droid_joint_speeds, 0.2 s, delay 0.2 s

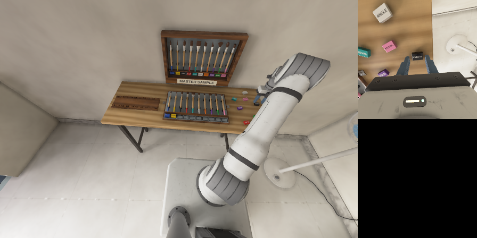R joints 34 51 75 0 55 -30, 609 -364 24, 0 0 -100, -7 -100 0, 41. Torso joints 448. Base. Camera -6 155 655, 55 4 -83, 8 -100 0

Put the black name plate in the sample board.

[0.00, 0.03, 0.00, 0.00, -0.03, 0.00, 0.63, 0.000, 0.000, 0.000, 0.00]
